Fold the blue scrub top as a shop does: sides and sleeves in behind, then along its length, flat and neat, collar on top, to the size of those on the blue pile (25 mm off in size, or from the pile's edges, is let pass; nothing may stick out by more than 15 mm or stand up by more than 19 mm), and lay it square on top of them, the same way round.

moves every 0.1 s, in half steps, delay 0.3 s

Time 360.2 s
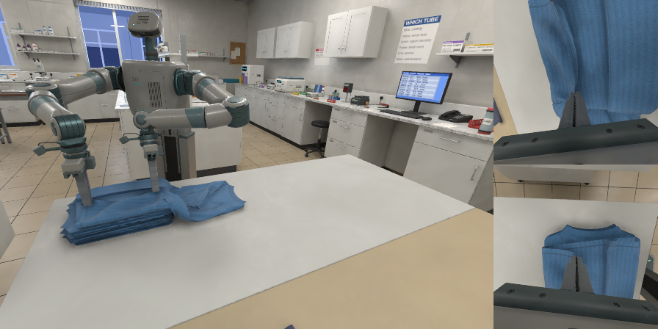C523 R369617425500600500466500594003e310538486 L419617450515594469460534585002e492543481

R485494494498490499500 L502492497497500501500
R489496498
hold
R496498502500498500500 L498498503500500500500
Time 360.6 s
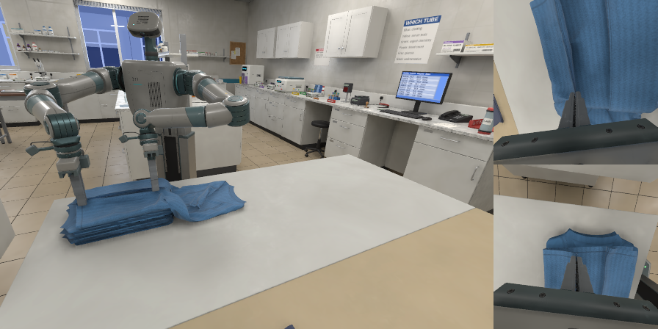C523 R366616423500600500459500591003e309537486 L419616450515594469460534585002e493542481

L498498503
hold
hold
hold
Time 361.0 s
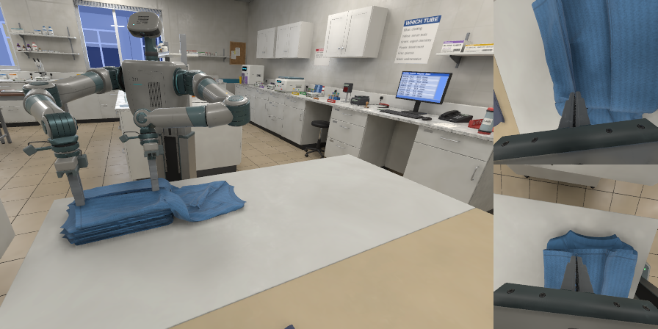C523 R366616423500600500457500590003e308537486 L419615449514594469460534585002e493542481

hold
R498502503 L499502502
R497508505 L500506500
R496514507 L500512500
R496518507 L501516498
R497520508 L501518498
R497520508 L501520498
